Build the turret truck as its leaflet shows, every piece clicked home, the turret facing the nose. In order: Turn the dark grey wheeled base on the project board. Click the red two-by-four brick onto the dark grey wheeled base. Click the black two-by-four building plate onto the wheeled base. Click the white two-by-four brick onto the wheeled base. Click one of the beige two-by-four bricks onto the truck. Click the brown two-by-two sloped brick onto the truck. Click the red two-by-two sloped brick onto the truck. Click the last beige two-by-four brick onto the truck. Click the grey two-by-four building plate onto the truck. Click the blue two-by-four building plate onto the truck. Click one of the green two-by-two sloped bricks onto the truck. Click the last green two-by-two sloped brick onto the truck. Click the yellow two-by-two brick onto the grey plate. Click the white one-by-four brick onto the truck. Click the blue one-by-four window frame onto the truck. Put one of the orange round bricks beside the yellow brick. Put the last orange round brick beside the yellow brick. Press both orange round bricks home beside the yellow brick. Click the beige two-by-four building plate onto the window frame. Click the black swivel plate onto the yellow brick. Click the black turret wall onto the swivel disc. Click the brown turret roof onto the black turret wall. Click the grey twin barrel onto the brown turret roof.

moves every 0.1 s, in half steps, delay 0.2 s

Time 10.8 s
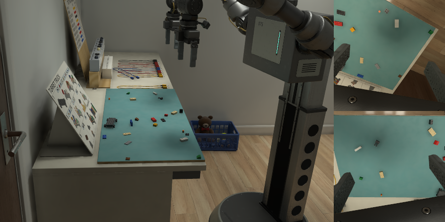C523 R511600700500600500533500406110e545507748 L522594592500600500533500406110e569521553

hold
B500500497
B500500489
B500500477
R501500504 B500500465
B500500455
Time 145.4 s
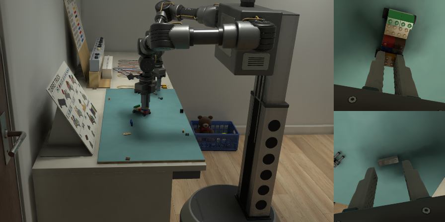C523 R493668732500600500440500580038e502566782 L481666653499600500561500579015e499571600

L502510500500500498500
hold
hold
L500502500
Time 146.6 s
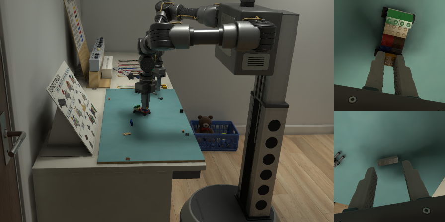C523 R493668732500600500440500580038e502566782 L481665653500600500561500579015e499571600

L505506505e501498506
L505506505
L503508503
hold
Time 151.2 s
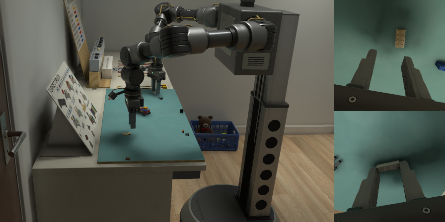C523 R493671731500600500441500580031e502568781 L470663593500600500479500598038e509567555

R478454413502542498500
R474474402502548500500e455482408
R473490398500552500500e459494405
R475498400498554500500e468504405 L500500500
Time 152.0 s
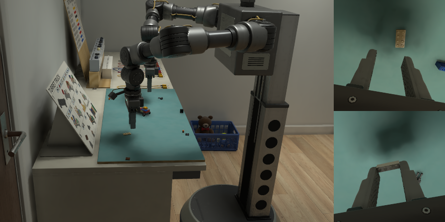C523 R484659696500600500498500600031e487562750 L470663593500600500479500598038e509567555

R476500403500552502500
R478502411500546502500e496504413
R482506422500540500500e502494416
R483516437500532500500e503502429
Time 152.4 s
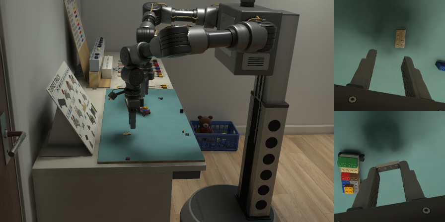C523 R478659675500600500537500593031e485565730 L470663593500600500479500598038e509567555

R487526454500524500500e505518448
R491526474498514502500
R497518487498508502500
R499508496
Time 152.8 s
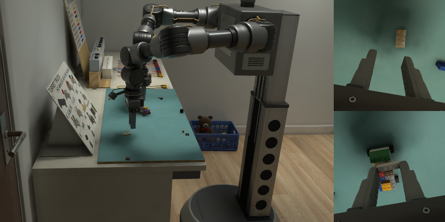C523 R475662661501600501559499581031e486566714 L470663593500600500479500598038e509567555

hold
hold
R502502500
R503504503
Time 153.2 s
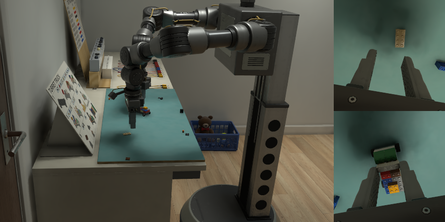C523 R474664659500600500562500579031e486568713 L470663593500600500479500598038e509567555

R503508503
R502510502
R498510502
R496506501
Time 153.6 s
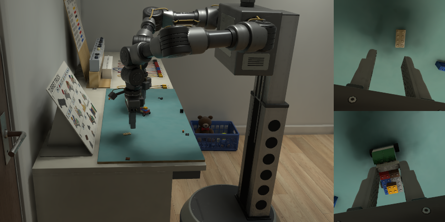C523 R475665660500600500562500579031e486569713 L470663593500600500479500598038e509567555

R495504497
R493504492
R495504495
R497506497
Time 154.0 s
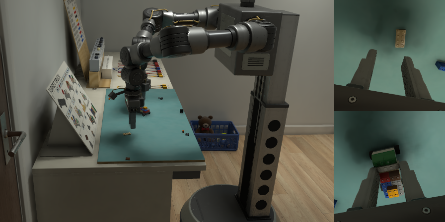C523 R474667660500600500561500579031e486570713 L470663593500600500479500598038e509567555

R498512500
R500518500
R500518502500500500500
hold
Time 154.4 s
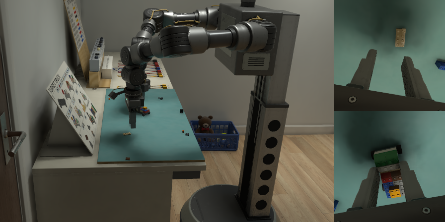C523 R474667659500600500562500579031e486571712 L470663593500600500479500598038e509567555

hold
hold
hold
hold
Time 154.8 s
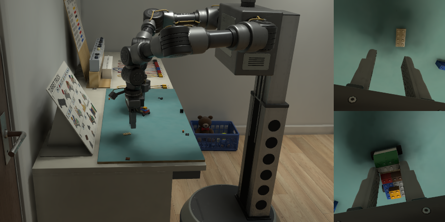C523 R474668659500600500562500579031e486571712 L470663593500600500479500598038e509567555

hold
hold
R500508500
R500500500
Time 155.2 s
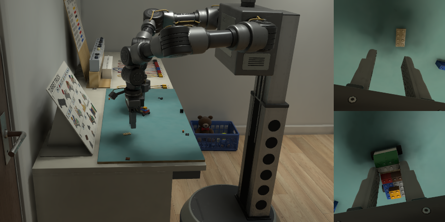C523 R474668659500600500562500579031e486571712 L470663593500600500479500598038e509567555

hold
R500500500500500500510
R502500500500500500507
hold
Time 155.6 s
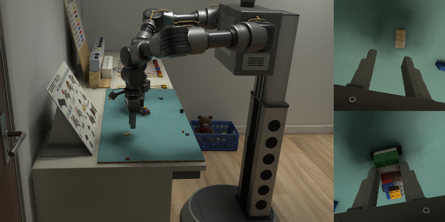C523 R473668659500600500562500579031e486571712 L470664593500600500479500598038e509567555

R500500500
R500498500 L500500502
R500488500 L499500512
R499476504 L498500528
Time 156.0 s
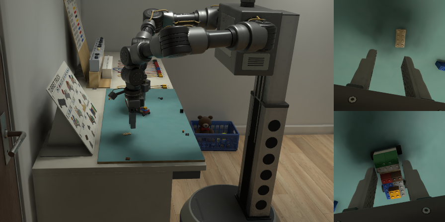C523 R474668659500600500562500579038e486571712 L470663593500600500479500598038e509567555

R494464517 L495500552
R490460535500502500500 L492500574
R483470558500506500500 L491500588
R477486577500508500500 L491500586
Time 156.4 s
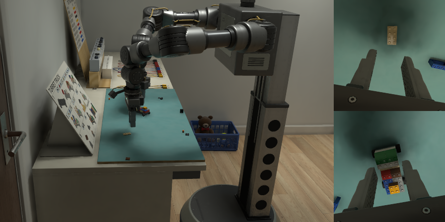C523 R473663660500600500562500579038e486568714 L470663598500600500479500598038e507568559

R472496592500508498500e494488583 L492504572
R470500598500510498476e500490584 L494506556
R472500598500512500500e504492587 L497510534
R472500598500514500500e508494586 L498512518
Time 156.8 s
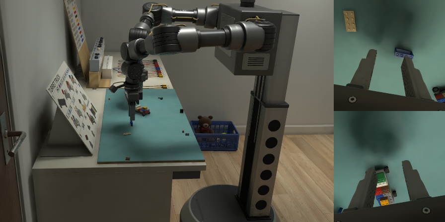C523 R469659675500600500565500576038e485564728 L468664616500600500479500598038e502569573

R470500600500512500500 L499510506
R470502598500510500500
R472500590500510500500
R477502579500508500500
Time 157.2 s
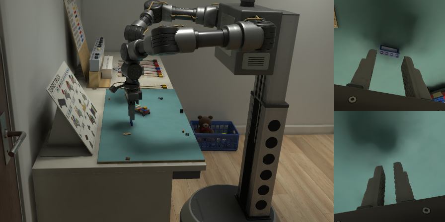C523 R463659696500600500572500569014e486563745 L467666621500600500479500598038e501571577

R482510564502506500500
R486518546502504500500
R492520527
R495516515500502500500
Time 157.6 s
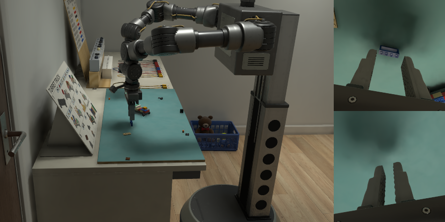C523 R458660712500600500576500565014e490563758 L467666621500600500479500598038e501571577

R499508506
hold
hold
hold
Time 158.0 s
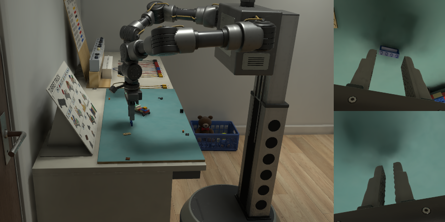C523 R456664718500600500577500564014e490565759 L467666621500600500479500598038e501571577

hold
L500508500
L500516500
L500520500500502500500
L500520500
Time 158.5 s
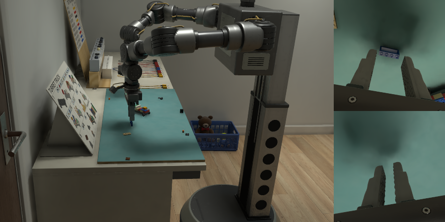C523 R456663718500600500577500564014e490565759 L467667621500600500479500598038e501572577

L500516500
L500510498
L500504498
hold
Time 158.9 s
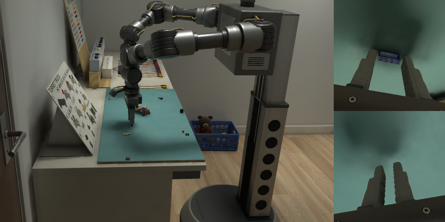C523 R456663718500600500577500564014e490565759 L467671621500600500480500598038e501574578

L502500500500500502462
hold
L500500500500500500500
hold
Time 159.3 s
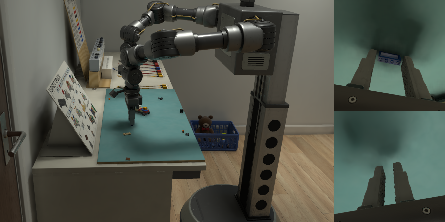C523 R456663718500600500577500564014e490565759 L467671621500600500480500598038e501575578

hold
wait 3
L503486507500504500500
L503470515500510500500
L506452538500524500500
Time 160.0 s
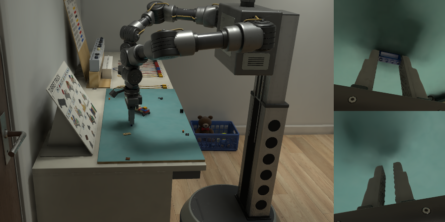C523 R456663718500600500577500564014e490565759 L467671621500600500480500598031e501575578

L511442562500538500500
L516452587500554500500e488454565
Re498494500 L519472600500564500500
L517486602498568500500
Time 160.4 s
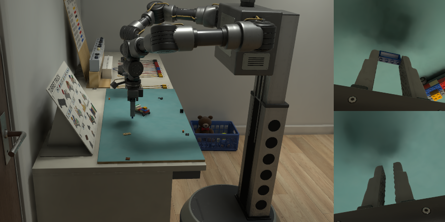C523 R456663718500600500577500564014e490565759 L468662628499600500496500600031e500568582

L514496593500564500500
L514506575500552500500
L510512557502540500500
L506514536502526500500
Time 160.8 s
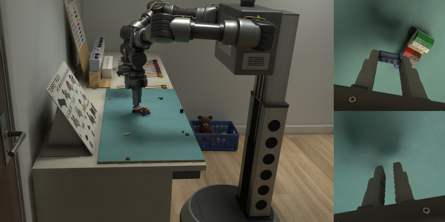C523 R456663718500600500577500564014e490565759 L472659649500600500543500591031e499563601

L504516517500514500500
hold
hold
L500500500
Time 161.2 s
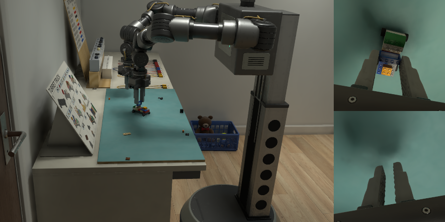C523 R456663718500600500577500564014e490565759 L474661658500600500561500579031e499564609

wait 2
L498502498
L498504498
L498508498
L498512500
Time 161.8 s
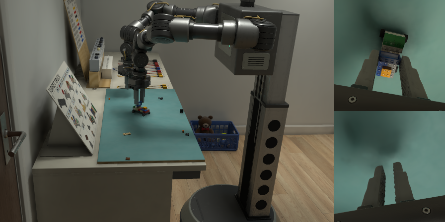C523 R456663718500600500577500564014e490565759 L473662658500600500561500579031e499565609

L498510500
L500506502
L503504507
L504506509
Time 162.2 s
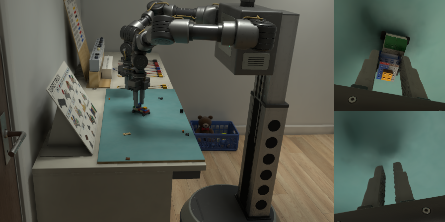C523 R456663718500600500577500564014e490565759 L473664658500600500561500579031e499566610

L505504507
L503506503
L500512500
L500518500
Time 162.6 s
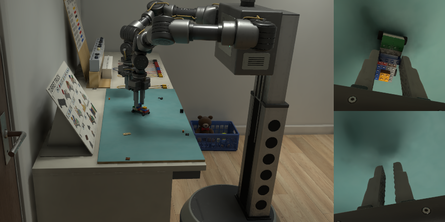C523 R456663718500600500577500564014e490565759 L473664659500600500561500579031e499567611

L500518498
hold
hold
hold
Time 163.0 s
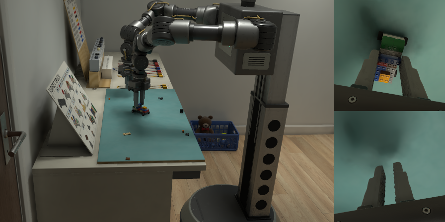C523 R457663718500600500577500564014e490565759 L473665659499600500561501579031e499567611

hold
hold
hold
hold
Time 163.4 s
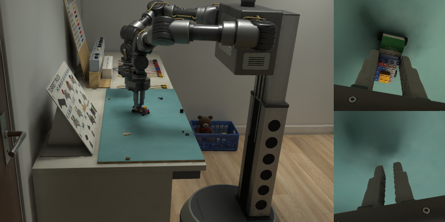C523 R457663718500600500577500564014e490565759 L473665659499600500561500579031e499567611

L500506500
L500500500
hold
L502498500500500500510
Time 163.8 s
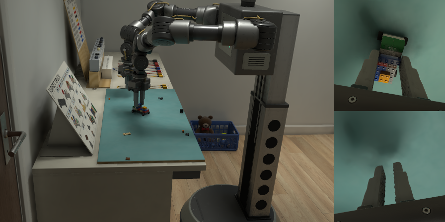C523 R457663718500600500577500564014e490565759 L473665659499600500561500579031e499567611

L502498498500500500506
hold
hold
hold
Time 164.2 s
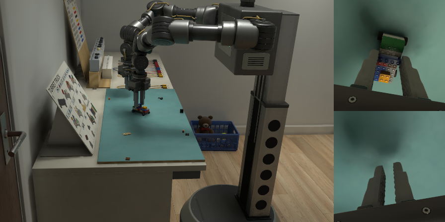C523 R456663718500600500577500564014e490565759 L473665659500600500561500579032e499567611

L500488500
L503476497500496500500
L513464488500484500500
L526462475500468500500
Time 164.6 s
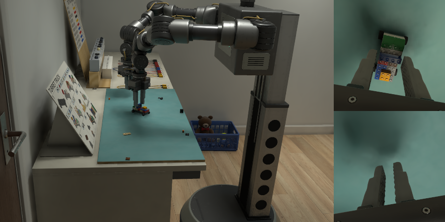C523 R456663718500600500577500564014e490565759 L473663659500600500561500579037e499567611

L542474456500448500500
L556490439500430500477e498500418
L568498431500422498500e502494416
L573498426500418498500e506494415
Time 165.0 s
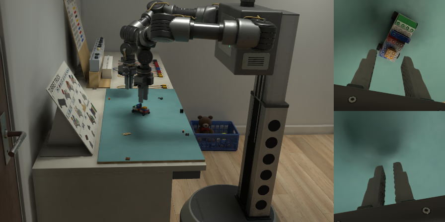C523 R456663718500600500577500564014e490565759 L478657654499600500542501591037e499563602

L576500424500418498500e511504414
L576500424500418500500e513492423
L576502424498418498500e515492432
L576502423498418498500e518500428
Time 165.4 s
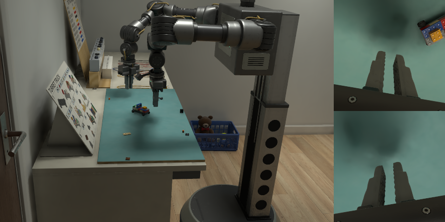C523 R456663718500600500577500564014e490565759 L495657637499600500477499597014e500563583

L574502424500420498500e522506427
L573506426500420498500
L568520431498420498500
L560534439498422498500
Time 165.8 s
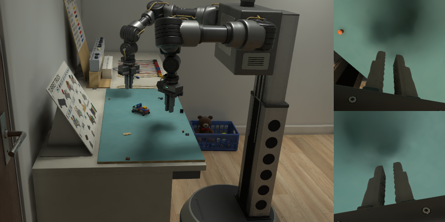C523 R456663718500600500577500564014e490564759 L509657622499600500431499573014e503562568

L548542451498432500500
L534540465500448500500
L523530478500466500500
L513518488500482500500
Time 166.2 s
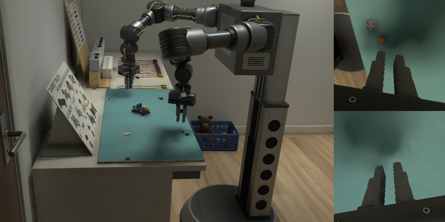C523 R456663718500600500577500564014e490565759 L522664608500600500402500521014e508569556

L505508495
hold
hold
L500510500
